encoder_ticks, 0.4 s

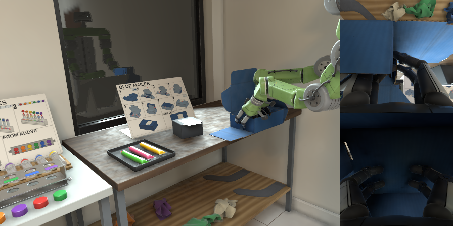R joints -8 10 44 32 31 -101 -47, 572 -124 4, 4 1 -100, 7 100 1, 51, tips 18 -33 133, 18 34 133, -18 34 133, -18 -34 134. L joints -23 -11 35 73 10 -77 -48, 564 40 37, 55 -4 -83, 8 100 0, 0, tips 18 -2 141, 18 -16 147, -18 -6 143, -18 8 144. Torso joints 721. Base. Camera -193 1085 426, 77 -59 -24, -62 -78 -7
1954,2165,2545,2410,2406,903,1515,51,18,-33,133,18,34,133,-18,34,133,-18,-34,134,1784,1928,2441,2880,2166,1167,1506,0,18,-2,141,18,-16,147,-18,-6,143,-18,8,144,721,0,0,2048

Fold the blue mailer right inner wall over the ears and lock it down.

1945,2159,2552,2410,2399,897,1528,78,19,-41,139,18,54,145,-18,39,140,-18,-47,145,1784,1930,2441,2879,2162,1168,1508,0,18,-13,134,18,-1,142,-18,10,135,-18,-8,136,720,0,0,2048
